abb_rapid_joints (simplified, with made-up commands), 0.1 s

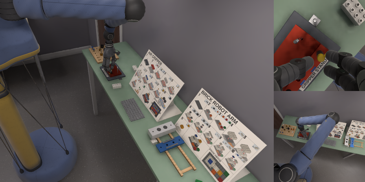R joints 91 44 -121 116 -66 -11 -38, 595 -269 81, -6 -6 -100, -95 -31 7, 19, tips 0 -22 176, 15 20 178, -15 19 178. Torso joints 913. Base. Camera -207 -1364 1004, 54 54 -65, 73 -69 4
MoveAbsJ [90.8,43.7,-121.3,115.9,-66.3,-10.9,-38.1], v10, fine, tool0;
g_MoveTo 19.0;
Set_thumb [0.0,-21.7,176.1];
Set_index [15.2,20.4,178.3];
Set_middle [-15.2,19.3,177.8];
Set_torso [912.7];
Set_base [0.0,0.0,0.0];

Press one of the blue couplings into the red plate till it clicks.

MoveAbsJ [91.6,41.9,-120.1,116.2,-67.7,-9.4,-35.9], v150, fine, tool0;
Set_thumb [0.0,-21.8,176.0];
Set_index [15.2,20.7,178.3];
Set_middle [-15.2,18.8,177.9];
